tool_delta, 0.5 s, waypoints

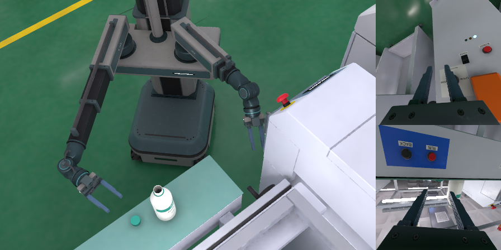R -379 1286 530, 79 -5 -61, 61 0 79, 54. L 164 1474 835, 13 74 -66, 98 -1 19, 30. Camera 2229, -7 84 54, 100 9 0

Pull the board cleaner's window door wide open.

R467500502500500500500 L476500473500500500500
